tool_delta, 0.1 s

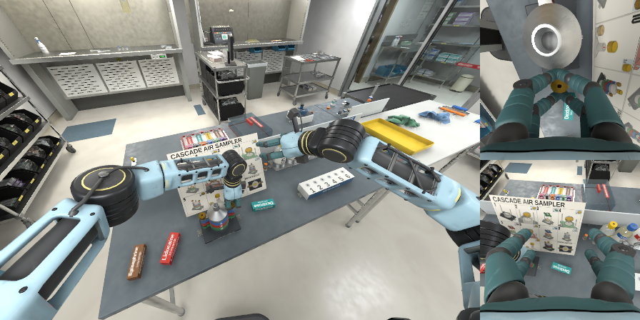R 109 317 418, -42 57 70, 86 0 51, 83, tips 19 -50 131, 19 49 131, -19 49 131, -19 -49 131. L -35 567 358, -6 100 -2, -23 1 97, 0, tips 20 0 129, 19 -7 131, -19 -3 129, -19 4 130. Base. Camera 698, 0 68 74, 100 0 0

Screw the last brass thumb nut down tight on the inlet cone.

R500500500500500500499t500500500i500500500m500500500r500500500 L502501499500501573500t499496498i500513494m500508496r500490495 B500500500
